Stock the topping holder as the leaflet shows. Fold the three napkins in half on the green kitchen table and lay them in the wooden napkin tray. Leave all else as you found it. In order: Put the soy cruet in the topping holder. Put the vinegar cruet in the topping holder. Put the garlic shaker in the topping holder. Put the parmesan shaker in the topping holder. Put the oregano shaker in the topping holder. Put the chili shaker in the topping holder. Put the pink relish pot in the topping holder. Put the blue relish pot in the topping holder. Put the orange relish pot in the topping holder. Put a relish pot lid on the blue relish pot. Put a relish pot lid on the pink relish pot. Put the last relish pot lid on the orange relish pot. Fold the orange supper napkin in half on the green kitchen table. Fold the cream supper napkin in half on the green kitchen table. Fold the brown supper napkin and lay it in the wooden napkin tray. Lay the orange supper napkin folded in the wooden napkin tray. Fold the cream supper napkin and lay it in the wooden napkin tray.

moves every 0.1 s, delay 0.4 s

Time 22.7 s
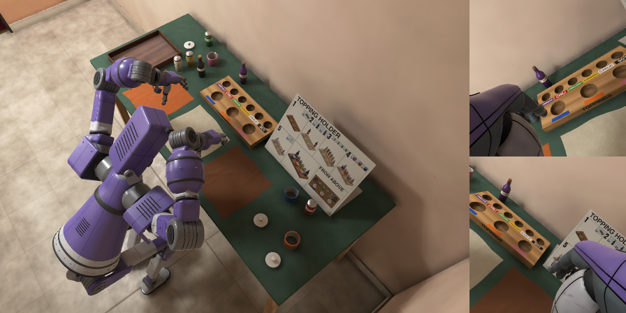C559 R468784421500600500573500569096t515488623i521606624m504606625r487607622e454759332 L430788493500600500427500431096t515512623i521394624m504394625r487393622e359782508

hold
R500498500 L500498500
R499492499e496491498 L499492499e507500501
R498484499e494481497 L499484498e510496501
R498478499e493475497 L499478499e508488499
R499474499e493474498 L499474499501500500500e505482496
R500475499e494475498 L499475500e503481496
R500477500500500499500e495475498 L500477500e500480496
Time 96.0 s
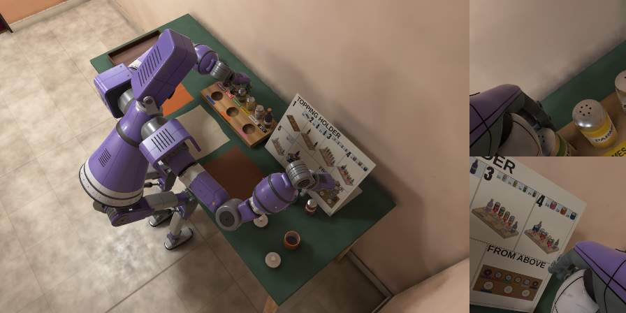C559 R566799385500600500597500523096t515488623i521606624m504606625r487607622e488798362 L502827527500600500418500442033t515478624i524430625m506430625r490458556e422781560

Lt500501500i500499500m500499500
L500501500t500501500i500498500m500498500
Lt500501500i500497500m500498500
Lt500502500i500497500m500497500
Lt500508500i500492500m500492500r500501503
Lt500513500i500487500m500487500r500501505
Lt500510500m501489500r500501505
Lr500501506
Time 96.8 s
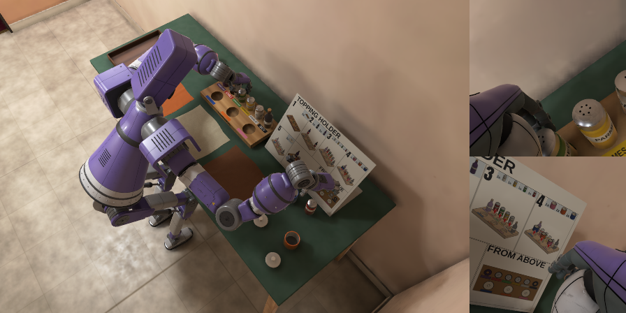C559 R566799385500600500597500523096t515488623i521606624m504606625r487607622e488798362 L502827527500600500418500442038t515480624i524428626m506428626r490458556e422781560

hold
hold
Lr500500502
Lr500500501
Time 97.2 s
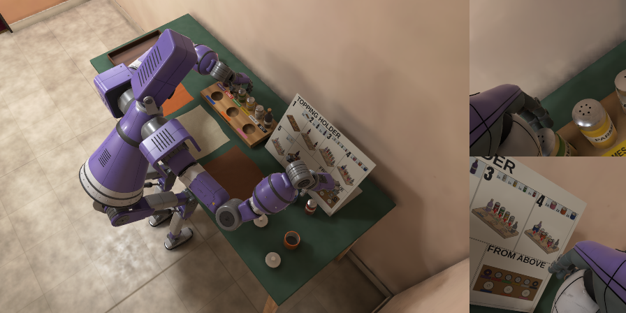C559 R566799385500600500597500523096t515488623i521606624m504606625r487607622e488798362 L502827527500600500418500442061t515491625i524416626m506416626r490459561e422781560

hold
Lm500499499
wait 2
Ri501500500r500492501
Ri502500500m501500500r500462496
Ri502500500m502500500r502437471
Rm502500500r502447450
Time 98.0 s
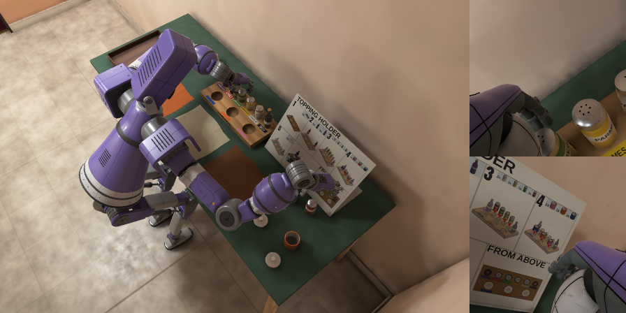C559 R566799385500600500597500523096t515488623i521606624m504606625r487607622e488798362 L502827527500600500418500442064t515493624i524414626m507413625r490460566e422781560

Rr503474454
Rr501496473
Rr500500491
Rr500501496
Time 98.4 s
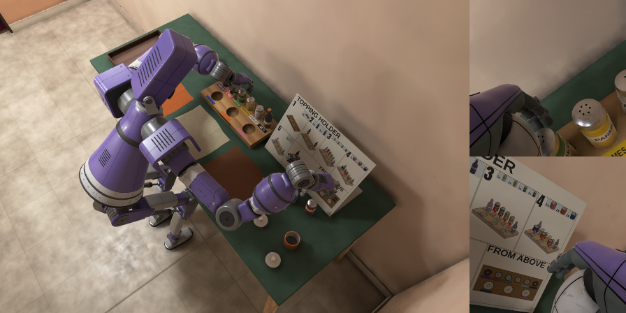C559 R566799385500600500597500523096t515488623i523605624m505606625r488552605e488798362 L502827527500600500418500442064t515493624i524414626m507413625r490460566e422781560

R500501500t500505501i501491501m500494500 L500493500t500506500i500494500m500495500e500492500
R500503500t500511501i501486501m500489500 L500481500t500510500i500489500m500490500
R500504500t500511501i500486500m500488500 L500471500
R500504500t500513500i500490500m500488500 L500469500
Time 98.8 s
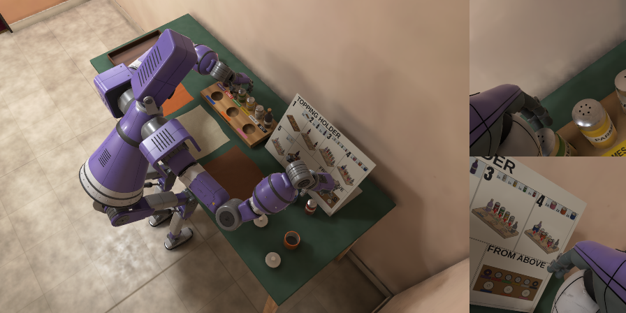C559 R566799385500600500597500523096t515488623i523606624m506606625r490540567e488798362 L502827527500600500418500442064t515493624i524414626m507413625r490460566e422781560

R500504500t500505500m500495500 L500468500t500502500
R500505500t500505500m500495500 L500467500
R500505500t500505500i500497500 L499467502e499480498
R500505499t500518500i499492500m500492500r500500498 L497470505
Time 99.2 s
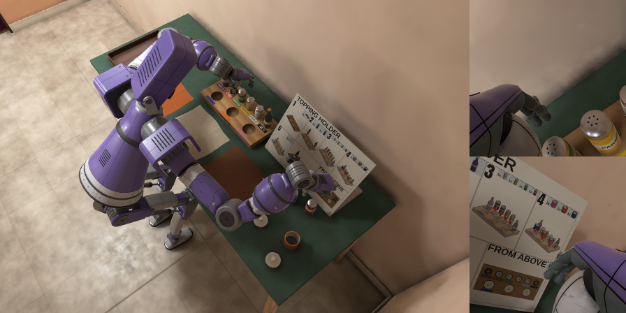C559 R566800385500600500597500523075t515501624i524589625m506593625r490541566e488799363 L502817527500600500418501442084t515503624i524404626m507404625r490460566e422775560

R500505499t500503500i500499500m500499500r500499500 L492477513
R500506500t500497500i500503500m501500500 L486486523
R500506501m500502500r500500501 L481494530
R500506500 L478498535500499501500
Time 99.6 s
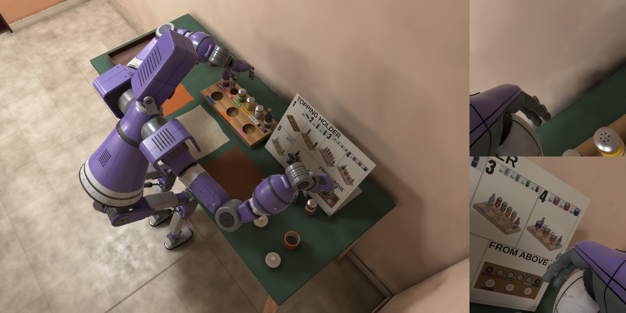C559 R566802384500600500597500523060t515510624i524584625m506587625r490541566e488801363 L501804528500600500418500442085t515503624i524403626m507403625r490460566e421768559

R500506500 L477498537
R500506500 L477499538e466503514
R500506500 L476500539e465502512
R500506500 L476499540500499500500e463502511
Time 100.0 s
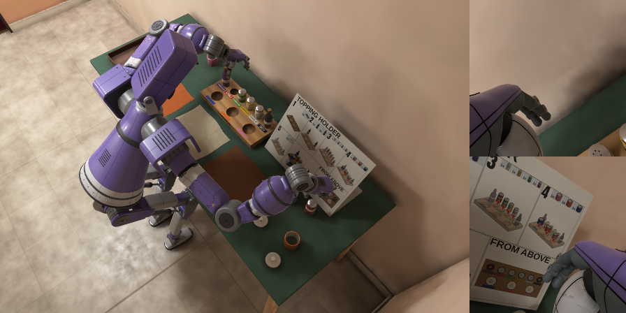C559 R566805384500600500597500523064t515508625i524586626m506587625r490540566e487803363 L494799539500600500419500442085t515503624i524403626m507403625r490460566e411768565

R500506500 L477501539
R500507500 L479504538
R500507500 L480507539
R500506500 L482509538
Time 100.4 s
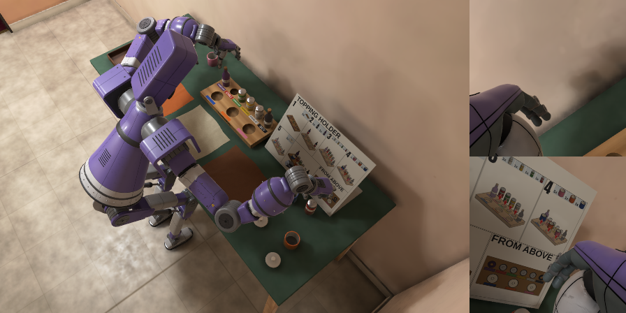C559 R566807384500600500597500523064t515507624i524586625m506587625r490540566e487805364 L484799556500600500419500441085t515503624i524403626m507403625r490460566e397769570

R500505500 L483510538
R500505499 L484510536
R500506499 L484511536e480503500
R500506500 L485510534e483504500
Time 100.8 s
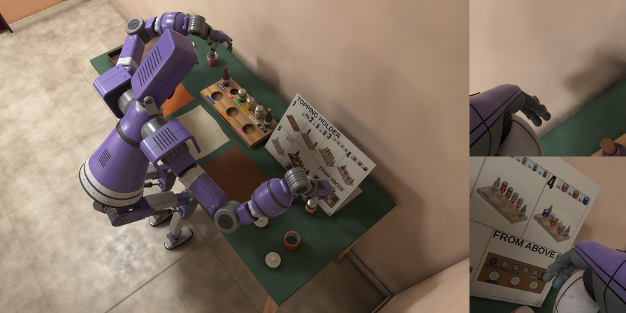C559 R566810384500600500597500523064t515507624i524586625m506587625r490540566e486806364 L476801570500600500419500441085t515503624i524403626m507403625r490460566e387772572

R500505500 L486510532e486505500
R500506500 L487514528e489505500
R501503500 L491513522e489504499
R500505500 L493520515
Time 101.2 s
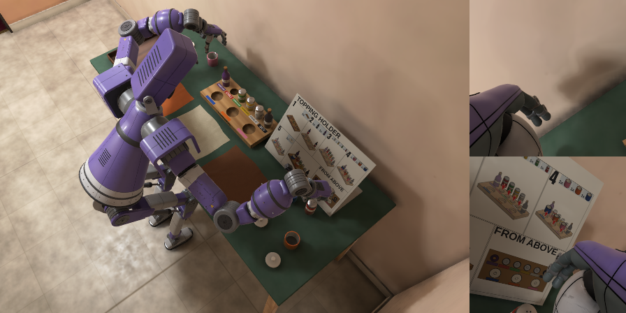C559 R566812384500600500597500523064t515507624i524586625m506587625r490540566e485808364 L470805585500600500419500441085t515503624i524403626m507403625r490460566e378775573

R500505500 L497526508
R500505500 L499529503
R500504500 L500523500
L500512500
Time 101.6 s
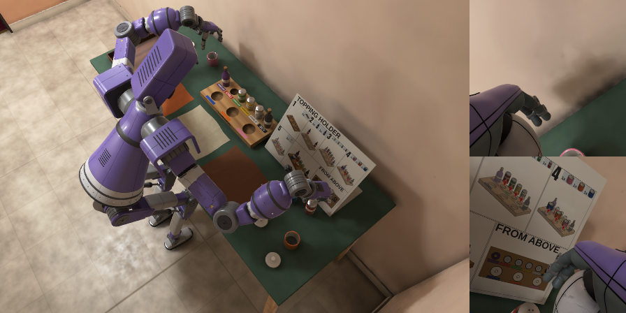C559 R566814384500600500597500523064t515507624i524586625m506587625r490540566e485809365 L465811596500600500419500441085t515503624i524403626m507403625r490460566e372777573

hold
hold
hold
R500508499
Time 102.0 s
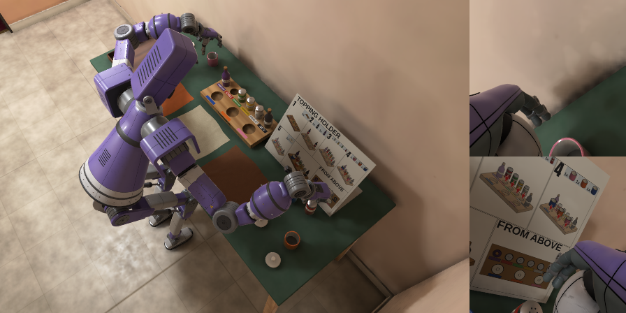C559 R566816384500600500597500523064t515507624i524586625m506587625r490540566e484811365 L465821597500600500419500441085t515503624i524403626m507403625r490460566e371781573

R500516499
R500523500
R499524500
R499523500
R500519500
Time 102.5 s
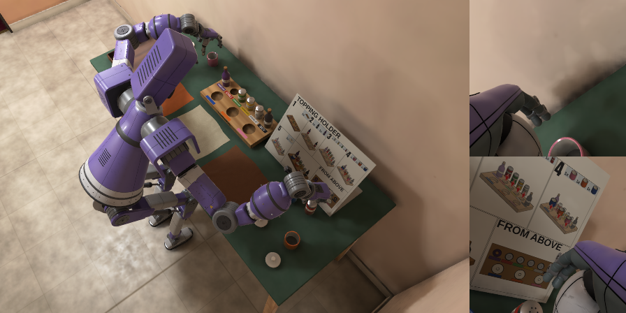C559 R566817384500600500597500523064t515507624i524586625m506587625r490540566e484811365 L465821597500600500419500441085t515503624i524403626m507403625r490460566e371781573

R500512500
hold
hold
hold
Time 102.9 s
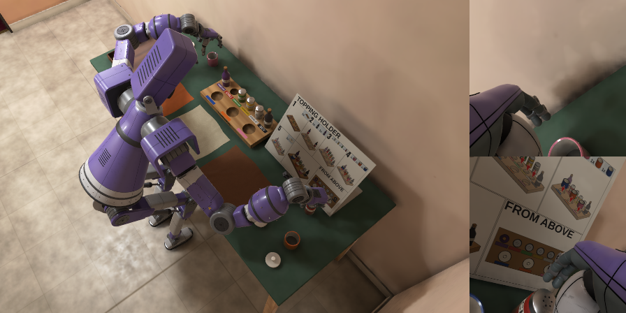C559 R566828384500600500597500523064t515507624i524586625m506587625r490540566e480818366 L465821597500600500419500441085t515503624i524403626m507403625r490460566e371781573

Rt500506500i500495500m500494500
Rt500511500i500489500m500489500
Rt500512500i500488500m500488500
Rt500511500i500488500m500488500
Rt500510500i500495500m500495500
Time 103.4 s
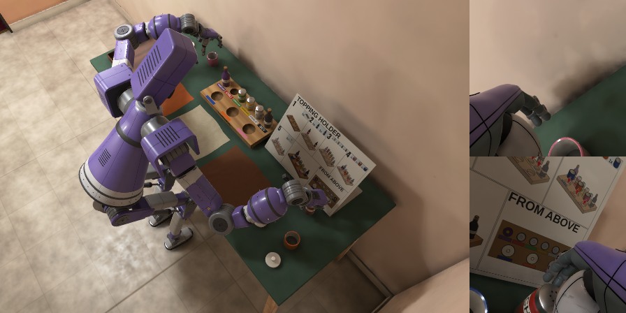C559 R566830384500600500597500523062t515508625i524585626m506586625r490540566e480819366 L465821597500600500419500441085t515503624i524403626m507403625r490460566e371781573

Rt500502500i500494500m500495500
Rt500502499i500497499m500498499
Rt501510497i499493498m500494497r500500497
Rt502520495i499491498m500492497
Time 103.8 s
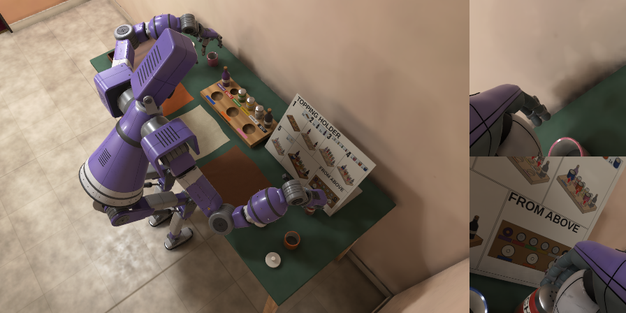C559 R566830384500600500597500523037t515521625i524572626m506572626r490540566e480819366 L465821597500600500419500441085t515503624i524403626m507403625r490460566e371781573

Rt502521495i499490498m500492498r500500497
Rt502521495i499489498m500490498r500500497
Ri498488497r500500497
Rm500490497r500500497
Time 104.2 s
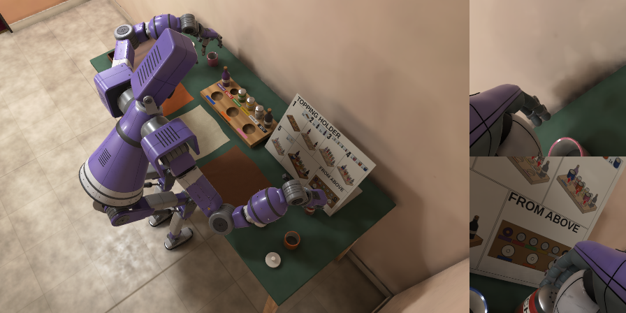C559 R566830384500600500597500523034t515521624i524570625m506570625r490540565e480819366 L465821597500600500419500441085t515503624i524403626m507403625r490460566e371781573

Rr500501497
hold
R500494500r500501497
R500482500
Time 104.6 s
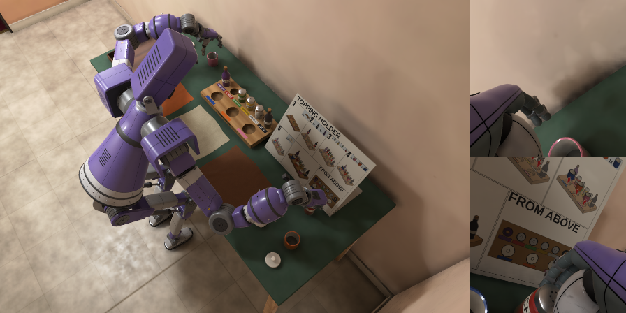C559 R566830384500600500597500523033t515522624i524570625m506570625r490540560e480819366 L465821597500600500419500441085t515503624i524403626m507403625r490460566e371781573

R500473500
R500470500r500501499
R500470500
R500469500
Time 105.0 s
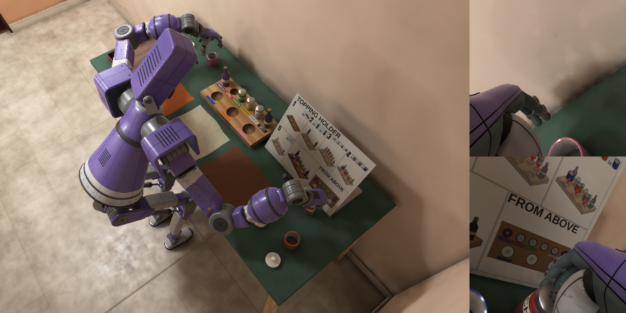C559 R566828384500600500597500523033t515522624i524570625m506570625r490542557e480818366 L465821597500600500419500441085t515503624i524403626m507403625r490460566e371781573

R498473502
R497476506500499500500
R494481512500497500500
R491488519500495500500
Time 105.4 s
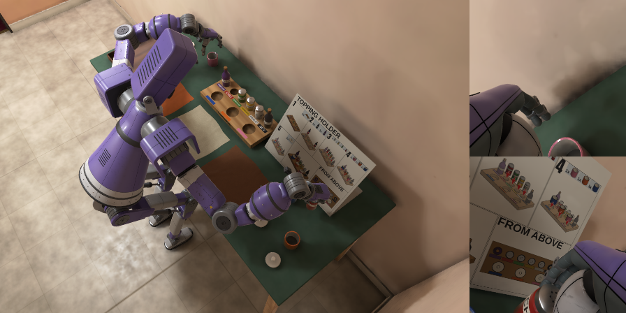C559 R566816384500600500597500523033t515522624i524570625m506570625r490543556e484811365 L465821597500600500419500441085t515503624i524403626m507403625r490460566e371781573

R489493525500494500500
R488496528500494500500
R487496530500494500500
R486497530500493500500
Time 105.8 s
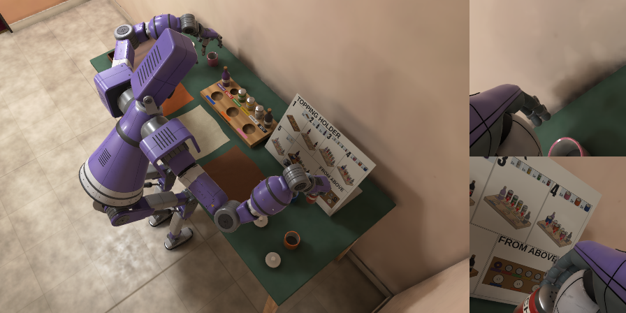C559 R564806387500600500597500526033t515522624i524570625m506570625r490543556e486805364 L465821597500600500419500441085t515503624i524403626m507403625r490460566e371781573

R485496531501493500500
R485496532501493500500
R485496533500493500500
R484497533500492500500
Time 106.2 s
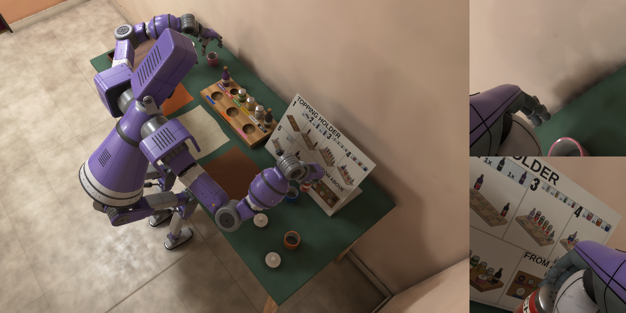C559 R559805399500600499594500535033t515522624i524570625m506570625r490543556e487805364 L465821597500600500419500441085t515503624i524403626m507403625r490460566e371781573

R482498533501493500500
R481499533501494501500
R479500532500495501500e507498505
R478500532500495500500
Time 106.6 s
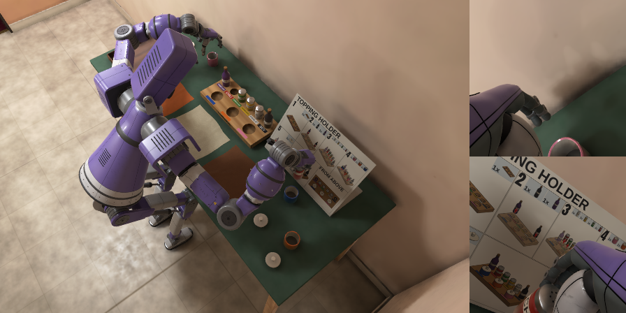C559 R552803415501600499589500545033t515522624i524570625m506570625r490543556e489803365 L465821597500600500419500441085t515503624i524403626m507403625r490460566e371781573

R477501532501495500500
R476501533501495500500
R476501534501495500500e508493507
R476501535500495500500e510489508
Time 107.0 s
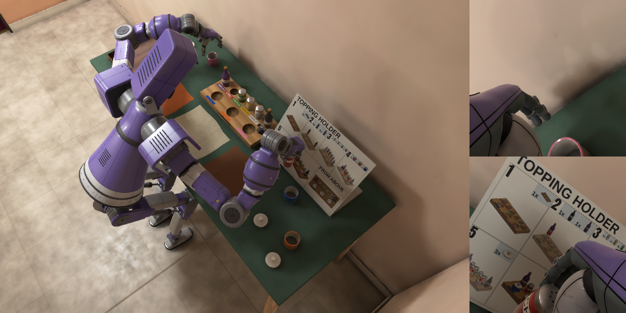C559 R544803427500600499586501552033t515522624i524570625m506570625r490543556e491802367 L465822597499600500419500441085t515503624i524403626m507403625r490460566e371781573

R476501534500495500500e513495515
R476501534501495500500e514502520
R476501535501494500500e515501523
R475501535501494500500e515500526
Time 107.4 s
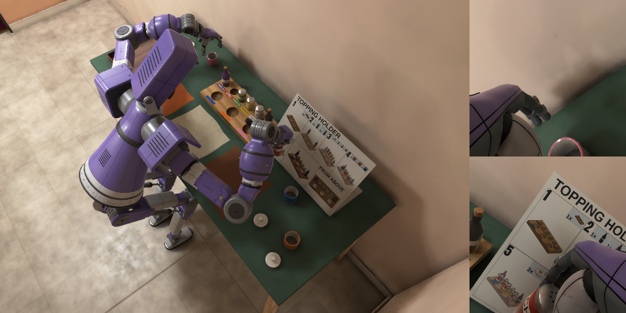C559 R533804443501600499581500558033t515522624i524570625m506570625r490543556e495799370 L465821597500600500419500441085t515503624i524403626m507403625r490460566e371781573

R476502534500495501500e515497526
R475502535500495501500e515493526
R475501535500496500500e515494530
R476502534501498500500e513495532
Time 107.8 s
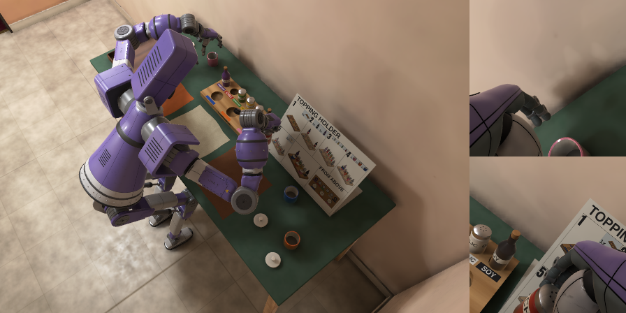C559 R524804455501600500577500564033t515522624i524570625m506570625r490543556e500799377 L465821597500600500419500441085t515503624i524403626m507403625r490460566e371781573

R476502534e513492531
R475503533e512487532 Le499497499
R475503532e510485533
R476502533e508482535
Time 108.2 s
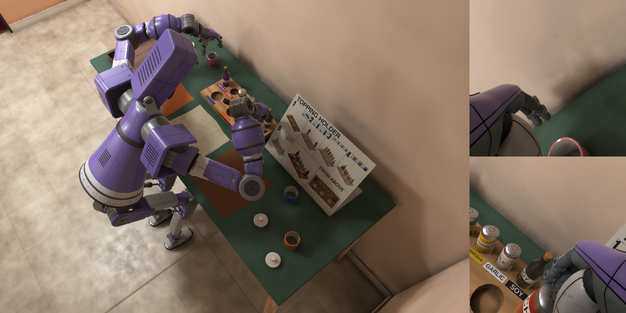C559 R514805470501600499573500568033t515522624i524570625m506570625r490543556e506797389 L465821597500600500419500441085t515503624i524403626m507403625r490460566e371781573

R477503532e506481534
R476503532500501500500e505480536
R477503530e503479534
R477502530e501477533
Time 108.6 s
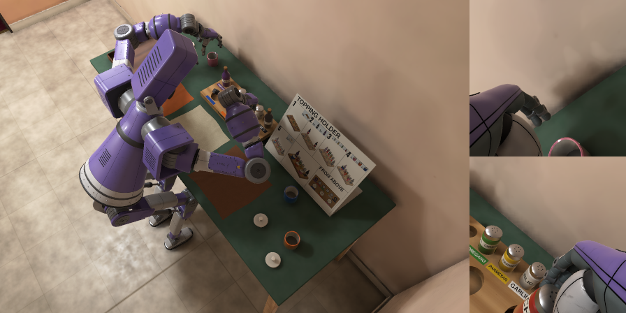C559 R502807486500600500573500568033t515522624i524570625m506570625r490543556e512791407 L465821597500600500419500441085t515503624i524403626m507403625r490460566e371780573

R479502529e498481533
R478502530501501501500e496485535
R478502529e494485534
R479502528e492488534
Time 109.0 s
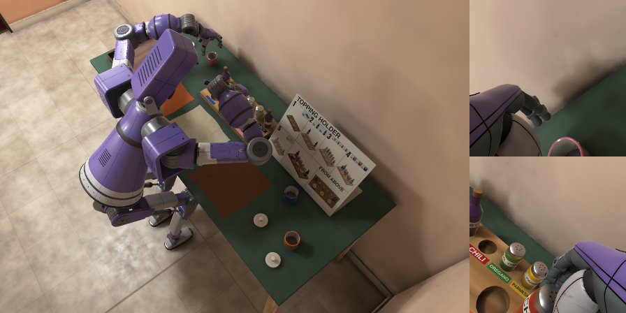C559 R494808497501600499574500567033t515522624i524570625m506570625r490543556e514784418 L465821597500600500419500441085t515503624i524403626m507403625r490460566e371780573

R482502527e491493532
R485503526e490497530
R491503526500501500500
R500504525
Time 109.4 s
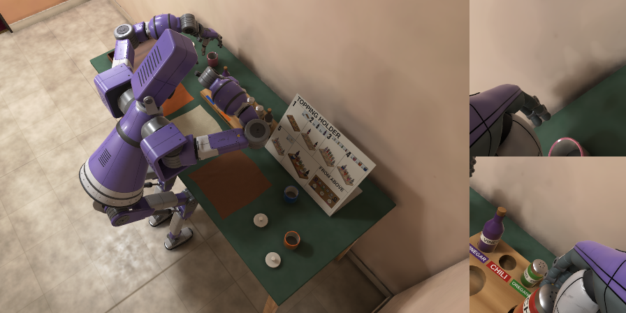C559 R484809510500600500575500567033t515522624i524570625m506570625r490543556e512777433 L465821597500600500419500441085t515503624i524403626m507403625r490460566e371780573

R509504525501502500500
R515505524
R517505523500502500500
R519504523
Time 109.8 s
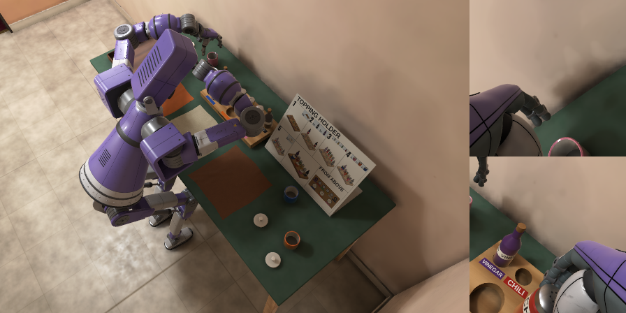C559 R479810521500600499575501566033t515522624i524570625m506570625r490543556e508775445 L465821597500600500419500441085t515503624i524403626m507403625r490460566e371780573

R517505522501501499500
R516507520501502499500
R512511516e496503508
R508517511e498505504
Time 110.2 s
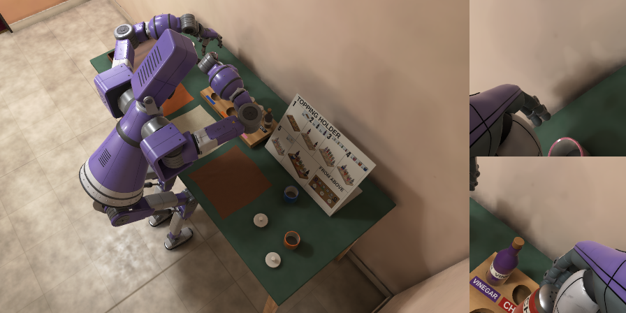C559 R486813531500600499577501564033t515522624i524570625m506570625r490543556e506776451 L465821597500600500419500441085t515503624i524403626m507403625r490460566e371780573

R504516505
R501508502
hold
R500499500
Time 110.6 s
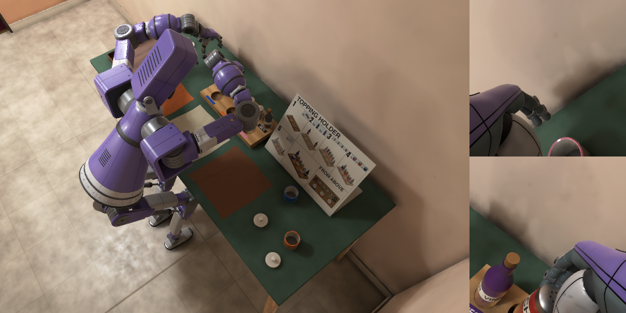C559 R492817539500600499578500563033t515522624i524570625m506570625r490543556e504778455 L465821597500600500419500441085t515503624i524403626m507403625r490460566e371780573

hold
hold
R500502500
R500504500500501501500
R499506499
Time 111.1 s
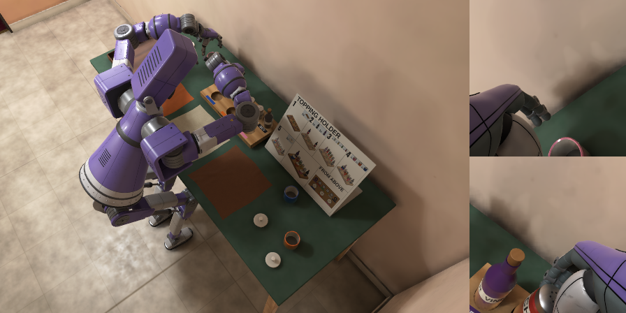C559 R492820540500600500578500563033t515522624i524570625m506570625r490543556e504780455 L465821597500600500419500441085t515503624i524403626m507403625r490460566e371780573

R499506500500500500500
R500507500
R500507500
R500507500
R500506500
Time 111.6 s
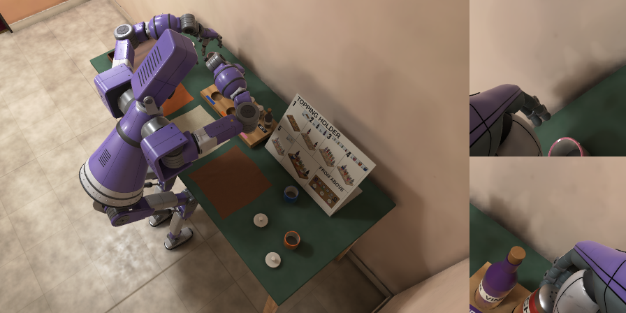C559 R492822539500600500579500562033t515522624i524570625m506570625r490543556e504781455 L465821597500600500419500441085t515503624i524403626m507403625r490460566e371780573

R500506500
R500505500
R500503500
hold
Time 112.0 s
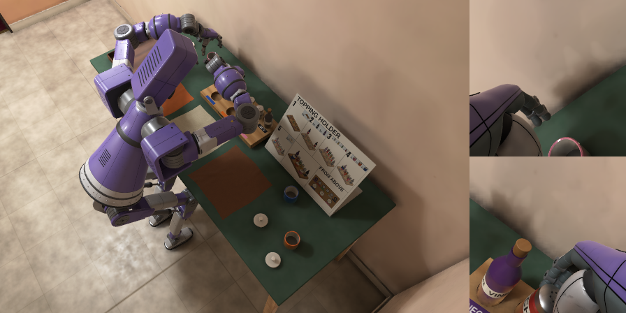C559 R492825540500600500578500562033t515522624i524570625m506570625r490543556e504782455 L465821597500600500419500441085t515503624i524403626m507403625r490460566e371780573

hold
R500500500t501516496i499492498m500492497
Rt500505499i500497499m500497499
Rt500499500i500501500m500501500
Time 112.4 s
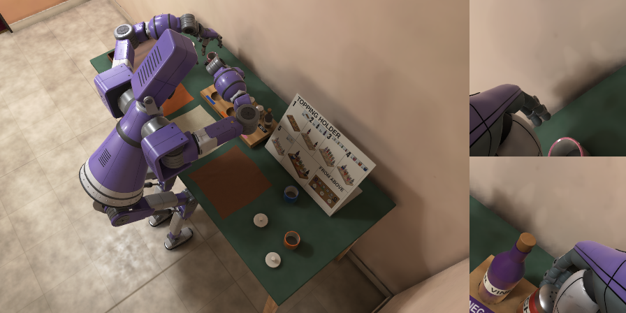C559 R492827540500600500578500562033t515522624i524570625m506570625r490543556e504784455 L465821597500600500419500441085t515503624i524403626m507403625r490460566e371780573

Rt500499500
Rt500499500i500502500m500502500
Rt500498500i500502500m500502500
Rt500495500i500506500m500507500r500499502
Rt500490500i500511500m500512500r500499505
Rt500489500i500512500m500513500r500498506
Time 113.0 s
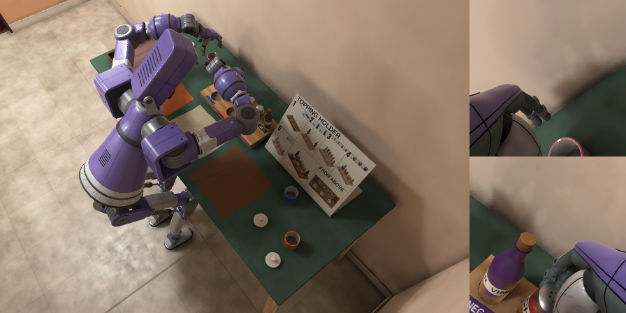C559 R492827540500600500578500562037t515520624i524572625m506571625r490543556e504784455 L465821597500600500419500441085t515503624i524403626m507403625r490460566e371780573

Rr500499506
Rr500499505
hold
Rr500500502
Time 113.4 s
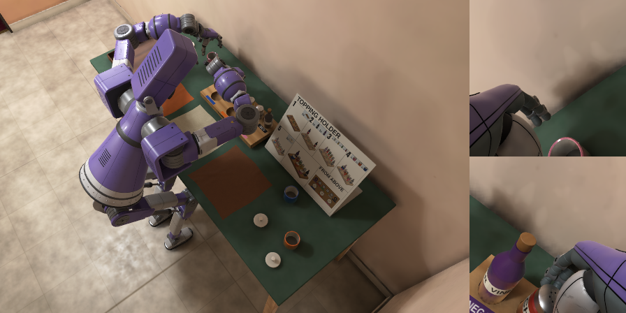C559 R492827540500600500578500562048t515515624i524578625m506578626r490542558e504784455 L465821597500600500419500441085t515503624i524403626m507403625r490460566e371780573

hold
hold
R500487499
R500475499
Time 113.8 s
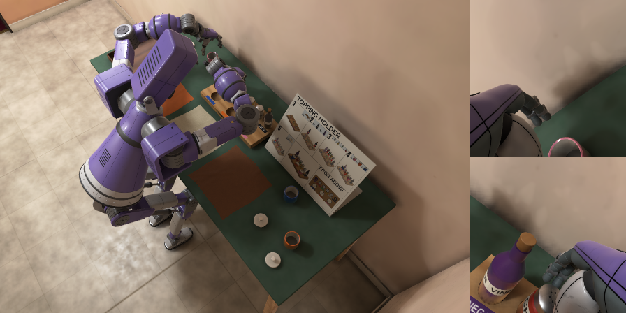C559 R492827540500600500578500562064t515507624i524586625m506587625r490540566e504784455 L465821597500600500419500441085t515503624i524403626m507403625r490460566e371780573

R499469498
R498471496e500483500
R495477489e503486494
R492483482500499500500e505488489
R489488475
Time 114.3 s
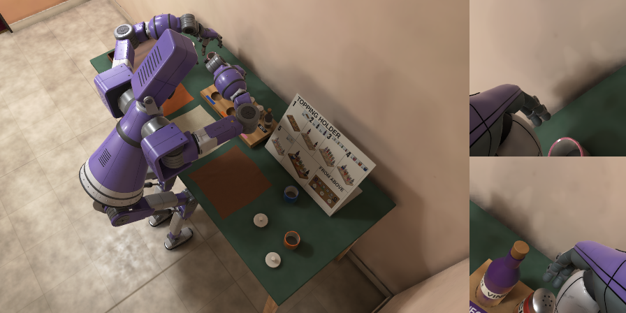C559 R492822539500600500578500562064t515507624i524586625m506587625r490540566e504781455 L465821597500600500419500441085t515503624i524403626m507403625r490460566e371780573

R487490471500499500500
R486492468500498500500
R487492467
R493494466499499501500
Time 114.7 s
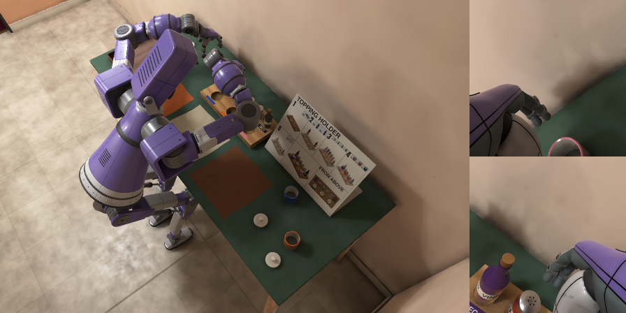C559 R490812535500600500578500563064t515507624i524586625m506587625r490540566e505776452 L465821597500600500419500441085t515503624i524403626m507403625r490460566e371780573

R501496466
R512498466
R520499466e509499460
R523500465499501500500
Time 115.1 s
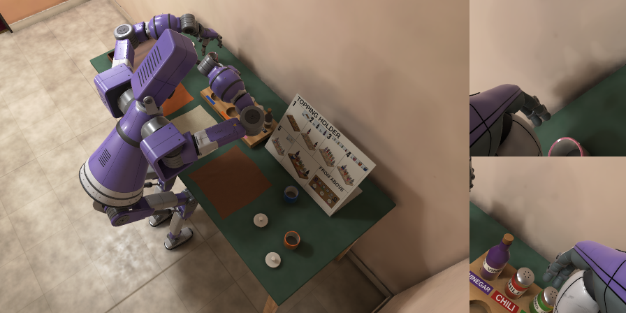C559 R485808522501600501577499564065t515507624i524586625m506587625r490540566e508774445 L465821597500600500419500441085t515503624i524403626m507403625r490460566e371780573

R523500464
R525500463
R525500463
R526500463500501500500
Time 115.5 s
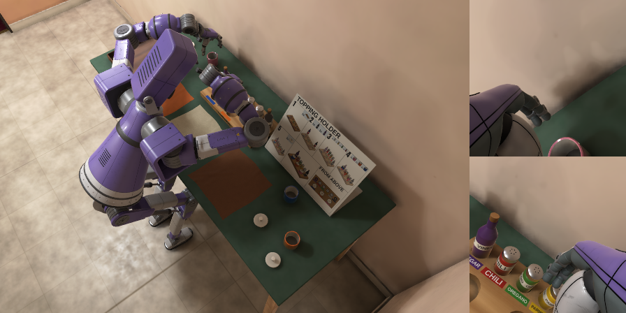C559 R490807506500600500576500564065t515507624i524586625m506587625r490540566e513775426 L465821597500600500419500441085t515503624i524403626m507403625r490460566e371781573

R526500462
R526500461499501500500e488501449
R526500461499501500500e484498451
R526501461500502500500
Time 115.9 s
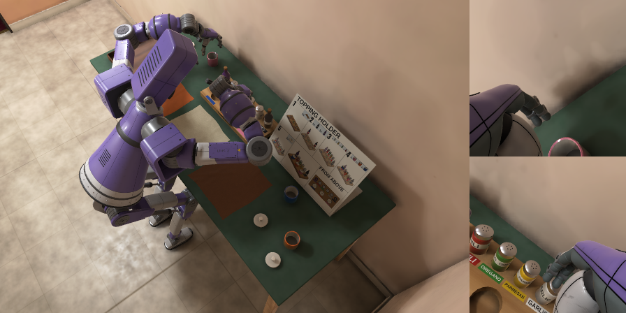C559 R500806490500600500577500564065t515507624i524586625m506587625r490540566e513777405 L465821597500600500419500441085t515503624i524403626m507403625r490460566e371780573

R526502460500503500500
R524503460500504500500
R523503460500505500500
R523503460500506500500
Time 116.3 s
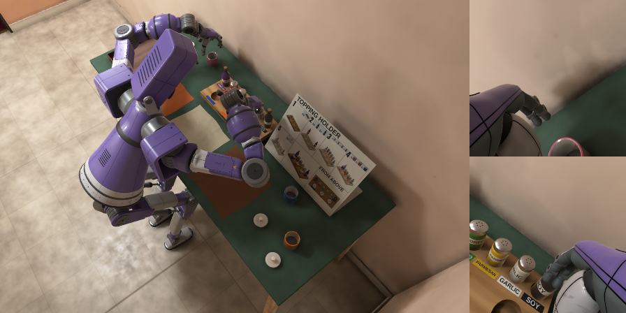C559 R509806476500600500578500563065t515507624i524586625m506587625r490540566e508778389 L465821597500600500419500441085t515503624i524403626m507403625r490460566e371780573

R523503460499506500500
R523504461499505500500
R521504463500505500500
R521503463500505500500e476499479
